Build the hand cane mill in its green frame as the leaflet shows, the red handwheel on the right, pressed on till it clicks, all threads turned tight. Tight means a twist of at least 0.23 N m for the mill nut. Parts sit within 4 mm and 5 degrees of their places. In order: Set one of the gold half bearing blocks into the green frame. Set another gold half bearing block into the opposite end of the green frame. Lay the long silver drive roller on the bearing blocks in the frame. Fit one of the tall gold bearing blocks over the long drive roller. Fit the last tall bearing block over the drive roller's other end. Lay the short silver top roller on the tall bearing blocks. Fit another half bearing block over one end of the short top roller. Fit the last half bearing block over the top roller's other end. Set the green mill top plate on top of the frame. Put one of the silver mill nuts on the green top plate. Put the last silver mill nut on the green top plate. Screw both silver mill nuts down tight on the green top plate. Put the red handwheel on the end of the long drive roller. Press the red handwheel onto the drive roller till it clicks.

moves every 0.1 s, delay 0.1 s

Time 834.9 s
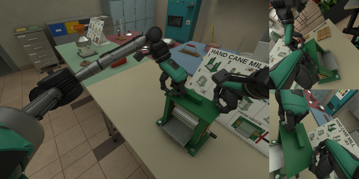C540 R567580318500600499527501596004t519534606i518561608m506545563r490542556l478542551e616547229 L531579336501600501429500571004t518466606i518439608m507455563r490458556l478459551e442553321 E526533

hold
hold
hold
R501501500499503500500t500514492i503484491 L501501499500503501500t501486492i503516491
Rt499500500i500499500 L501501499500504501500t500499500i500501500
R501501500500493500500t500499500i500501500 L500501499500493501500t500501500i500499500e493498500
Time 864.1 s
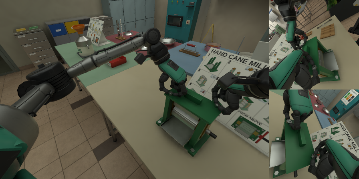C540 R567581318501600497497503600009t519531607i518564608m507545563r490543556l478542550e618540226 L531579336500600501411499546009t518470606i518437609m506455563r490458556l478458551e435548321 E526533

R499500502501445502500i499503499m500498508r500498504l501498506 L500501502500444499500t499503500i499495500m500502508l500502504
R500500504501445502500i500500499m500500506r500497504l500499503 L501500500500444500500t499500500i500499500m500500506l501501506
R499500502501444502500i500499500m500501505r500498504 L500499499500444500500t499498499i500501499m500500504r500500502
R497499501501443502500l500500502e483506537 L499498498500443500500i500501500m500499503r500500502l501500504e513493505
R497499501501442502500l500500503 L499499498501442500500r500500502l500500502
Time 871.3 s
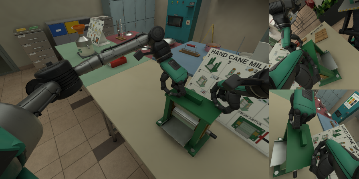C540 R567581318500600498500502600004t516534607i519561608m507545563r490543556l478542551e618540226 L532579336502600501430501571004t522466607i518439609m507455563r490457556l478458551e443548322 E526533

Rt505515491i502485492 Lt497486492i503517490
Rt499500500i500499500 Lt501500500i500501500
Rt500499500i500501500 Lt500501500i499499500
R501501499500501500500t499498500i501502500 Lt501501500i498498500
Rt500497500i500502500 Lt500501499i499497500
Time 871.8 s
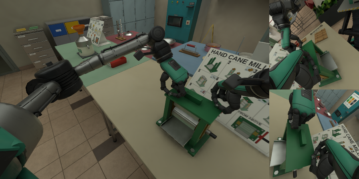C540 R567581318500600498501502600006t517533607i518562609m507545563r490543556l478542551e618540226 L532579336502600501431501572007t522468607i518439609m507455563r490457556l478458551e443548323 E526533

Rt500497500i500503500 Lt500502500i499496500
Rt500493501i499507499m500499504r500499502l500498502 Lt497508500i498493499m500501504r500502504l500502503
Ri499506499m500499506r500498506l500499502 Lt495509500i499495499m500500506
Rt500496499i499503499r500499505l501498506 Lt496505500m500500506r500502507l501502506
Rm500500506r500499503l500500504 Lt497500500m500500506r500500504l500500504
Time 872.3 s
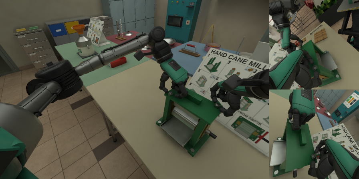C540 R567581318500600498501502600016t517526608i518569608m507544567r490541560l478541553e618540226 L532579336501600501431500572018t519476607i517431608m507456567r490459559l478460553e443548323 E526533

Rm500500506r500500502l500499502 Lm500501505r500500504l501500502
Rr500500502l500500502 Lm500501504r500500502l500500502
Rr499500503 Lr500500502
Lr500500502
Rr500500502l500500502 Ll500500501
R500499500 L500499500r500501501
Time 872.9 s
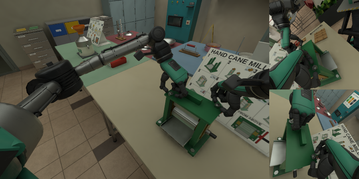C540 R567581318500600498501502600016t517525606i517569608m507544574r490541564l478540558e618540226 L532579336501600501431500572016t517475607i517431608m507457574r490459565l478460558e443548323 E526533

R500492500r500499501 L500492500r500501501l501500501
R500483500r500499501l501499501 L500483500
R500475499e500487501 L500475499
R500473499 L500472499l500501501e502486502
R500474499 L500474499
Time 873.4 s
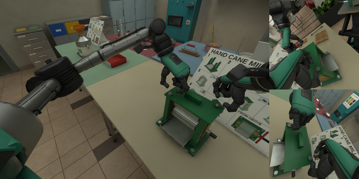C540 R567574318500600499501501600016t517525606i517569608m507544574r490540566l479539560e618537226 L532572336501600501431500572016t517475607i517431608m507457574r490460566l479460559e444546323 E526533

R499479500 L500479500
R500488500 L500488500
R500496500499500500500
hold
hold
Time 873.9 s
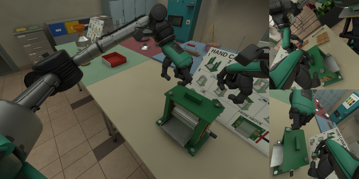C540 R567567318500600498501502600016t517525606i517569608m507544574r490540566l479539560e618534227 L532565336501600501431500572016t517475607i517431608m507457574r490460566l479461560e445541323 E526533

hold
Rt501498504i499504506
Rt501488514i497515515
Rt500474518i497528516
Rt498467513i499531509
Rt499475504
Rt498487499i501509499
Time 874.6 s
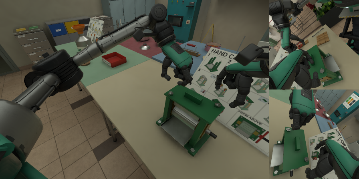C540 R567567318500600498501502600054t517502624i514597625m507544574r490540566l479539560e618533227 L532565336501600501431500572016t517475607i517431608m507457574r490460566l479461560e445541323 E526533

Rt499495499
hold
Rt500499500 E498501
E482501
E453503
E417504
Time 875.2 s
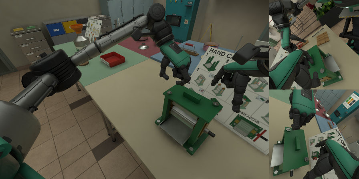C540 R565567320500600498498502600072t515488623i515606624m507544574r490540566l479539560e618533230 L529565337501600501429500570016t517475607i517431608m507457574r490460566l479461560e442541322 E524533

E387506
E372507
E376507
E399506
E435504
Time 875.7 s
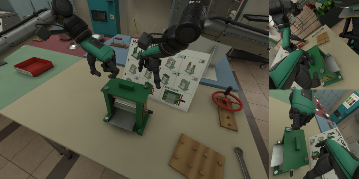C543 R507566341501600498446502584072t515488623i515606624m507544574r490540566l479539560e599533292 L467564336501600501403500523016t517475607i517431608m507457574r490460566l479461560e402540278 E492535

hold
hold
hold
hold
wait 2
R510493503500503500500t500504501i500498501 L492498495505500502500
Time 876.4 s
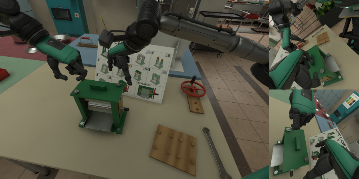C543 R488566340501600498433502574072t515488623i515606624m507544574r490540566l479539560e587532308 L450564329500600501400500506016t517475607i517431608m507457574r490460566l479461560e395540261 E483536

R522487508500507500500t500510501i500492502 L483497490509500504500
R536484512501511500500t500513501i500489502 L473495484513500507500
R544486513501514499500t500512501i500488501 L468494481515500508500
R551493514501517499500 L464494480517500509500e474497459
R553500513501519499500t500503499 L463494480517501509500e475495454
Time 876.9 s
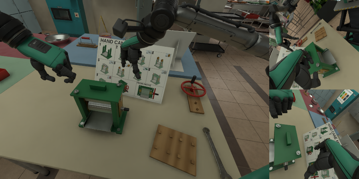C543 R501561345501600499443502582053t515500626i515593627m507544574r490540566l479539560e595532303 L441562325492598518401491505016t517475607i517431608m507456574r490460566l479461560e387540251 E483536

R553508513500519499500t500502498i500495499 L463494481517501509500
R552513512500519499500t500507499i500492499 L464494481517500508500
R550516512500520500500t500504500i500496500l500500499 L464495481517500508500
R548519511501520500500t501523498i502478498m500500498r500501498l500500498 L464496480517500509500
R546522511501520500500t500502500i500499500m499500500r500501500l500501500 L463495480517500509500
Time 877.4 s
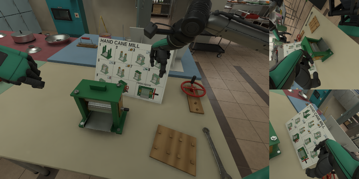C543 R527565351501600499473501596040t515509625i515584625m507544574r490540566l479539560e608534291 L422560316479586546403476501016t517475607i517431608m507456574r490460566l479461560e376539227 E483536

R545523512500519499500t500512499i501488499r500500499l500501500 L463495481517500509500
R543524513500519499500t499492500i499510500r500500501l500500501 L464495481517500509500
R542524514500519500500m500500501 L466496482516500508500
R540525514500520500500 L471497485513500507500
R540524515500520500500 L477498489510500505500
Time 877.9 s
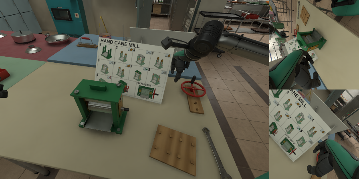C543 R549577357501600499506501600032t515515624i515579625m506544574r490541566l478539560e616536281 L403557308467565568408462491016t517475607i517431608m507456574r490460566l479461560e375535199 E483536

R538524516500520500500 L487499494506500503500
R537523517501519500500
R536521518501519500500
R535520519500520500500
R534519520500520500500e495501509
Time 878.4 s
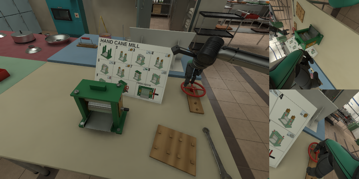C543 R568588365500600499539500592036t515512624i515582625m506544574r490541566l478539560e617538279 L397556305464556574410459487016t517475607i517431608m507456574r490460566l479461560e377532189 E483536

R532518520500520500500
R531516522500519500500
R530516522500519500500
R529514523500519500500
R527512523500519500500
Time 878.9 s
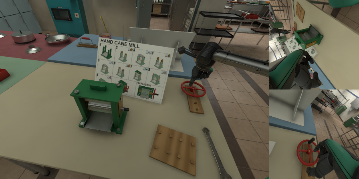C543 R584597375499600499568501574036t515512624i515582625m506544574r490541566l478539560e613539285 L397556305464556574410459487016t517475607i517431608m507456574r490460566l479461560e377532189 E483536

R522508520500516500500
R516506516500512499500
R509503509
R503501503501502499500
hold
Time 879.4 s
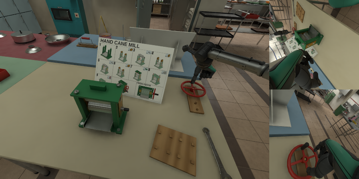C543 R594602384499600498583502555037t515512624i515582625m506544574r490541566l478539560e607542292 L397556305464556574410459487016t517475607i517431608m507456574r490460566l479461560e377532189 E483536

hold
hold
R500512502t500505500i500495500
R500524503t501513499i501488499m500500499r500500499l501500499
R500532502t500503500i500498500m500499500r500499500l501500500e495505504
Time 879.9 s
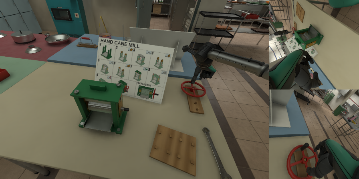C543 R595603384500600499583500555036t515512624i515582625m506544574r490541566l478539560e607542292 L397556305464556574410459487016t517475607i517431608m507456574r490460566l479461560e377532189 E483536

R500531501501500500500t500506500i500494500
R499528501t500496501i500503501m500500501r500500501
R499526500i500501500
R500516500t500497500
hold
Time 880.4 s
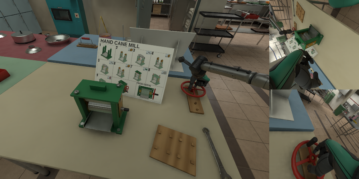C543 R594618385500600499583500555027t515518625i515576625m506543575r490540566l479539560e604546294 L397556305464556574410459487016t517475607i517431608m507456574r490460566l479461560e377532189 E483536

hold
hold
R500500499
Rt500503500i500498500
Rt500506500i500496500
hold
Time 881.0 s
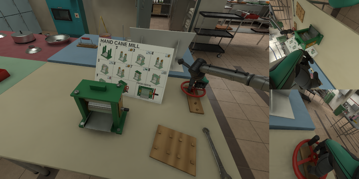C543 R594620385500600500583500555027t515518624i515576625m506544575r490540566l479539560e604546294 L397556305464556574410459487016t517475607i517431608m507456574r490460566l479461560e377532189 E483536

Rt500504500i500496500
Rt500504500i500496500
hold
Rt500504500i500501500
R500499500t500504500
Rt500504500
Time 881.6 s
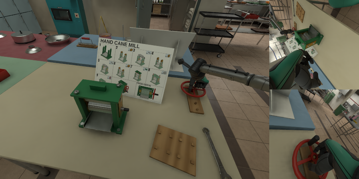C543 R594620385500600500583500555018t515525624i516573625m506544575r490540566l479539560e604546294 L397556305464556574410459487016t517475607i517431608m507456574r490460566l479461560e377532189 E483536

Rt500504500
Rt500504500
Rt499504500
hold
Rt500500499
Rt501512496i501487498m500500498r500500499l500500499
Rt503528488i503470491m500500497r500500497l500500497
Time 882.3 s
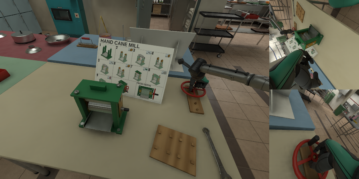C543 R594620385500600500583500555013t515531624i516574625m506544575r490540566l479539560e604546294 L397556305464556574410459487016t517475607i517431608m507456574r490460566l479461560e377532189 E483536

Rt505541478i506458481m500500497
Rt506541477i507459480m500500497r500500497
R500498500t506541477i507459480m500500497r500500497l501501497
R500490500i507458480m500500497
R500479500m500500497r500500497
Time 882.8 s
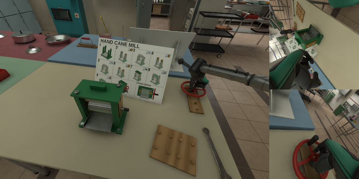C543 R594620385500600500583500555008t515534623i516571625m506544570r490540562l479540556e604546294 L397556305464556574410459487016t517475607i517431608m507456574r490460566l479461560e377532189 E483536

R499467496499501502500t507542475i507456477m500500497r500500497l500500498
R498459490498502505500t508544473i508454475m500500497l500500498
R495455482497504510500t508545472i508453474m500500497r500501497l500500498
R491456476495506514500t508543473m500500497l500501498
R485459474493507516500t507541474i509450473m500501498
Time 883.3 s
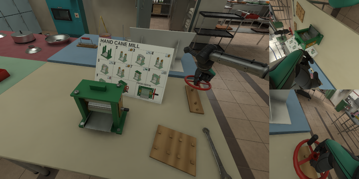C543 R593602380491600497585509552006t515538622i515574625m506544565r491541558l479540552e609542290 L397556305464556574410459487016t517475607i517431608m507456574r490460566l479461560e377532189 E483536

R481462475493507516500t507539476i509448473m500501498r499501499
R477466477493507516500
R474469478493507516500
R470473480493508517500r500502499l500501499
R467476481493508517500
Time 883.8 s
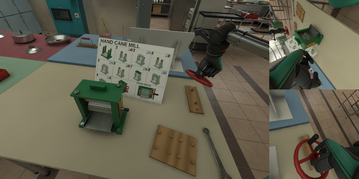C543 R581585368464593490584538538006t515539622i515576624m506545563r490542557l479541551e613538285 L397556305464556574410459487016t517475607i517431608m507456574r490460566l479461560e377532189 E483536

R465480483493508517500t506537477i509446472e499495502
R464484483493507516500e499495502
R462488484493508516500
R461491484493508516500
R460494484493508517500
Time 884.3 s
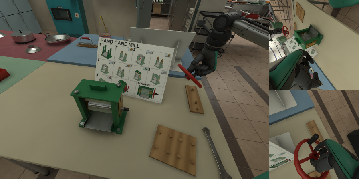C543 R562577360438578487575563521006t515540622i515576624m506545563r490543556l478542550e613536285 L397556305464556574410459487016t517475607i517431608m507456574r490460566l479461560e377532189 E483536

R461498484493508517500
R461501484493509517500
R461505483493509516500
R461508483493509516500
R462511482493509516500
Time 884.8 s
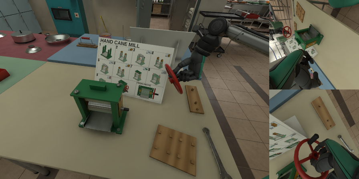C543 R542576352418557491556582504006t515540622i515576624m506545563r490543556l478542550e613537284 L397555305464556574410459487016t517475607i517431608m507456574r490460566l479461560e377532189 E483536

R464514481493509517500
R465517480493509517500t506536478
R467521479493509516500
R469524478494510516500
R472527477494510516500
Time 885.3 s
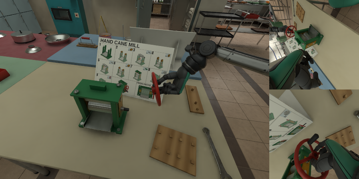C543 R524584343405532499532594487006t515540622i515577624m506545563r490543556l478542550e616540281 L397555305464556574410459487016t517475607i517431608m507456574r490460566l479461560e377532189 E483536

R474530475494510516500
R477532474494509516500
R480533473494509515500
R486529477495508512500
R490523482496506509500
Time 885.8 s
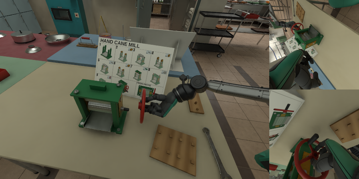C543 R512598331401506513503597475005t515540622i515577624m506545563r490543556l478542550e618542277 L397555305464556574410459487016t517475607i517431608m507456574r490460566l479461560e377532189 E483536

R495513490498504505500t506534479i509445471
R498505495
hold
hold
hold
R493498502498499498500
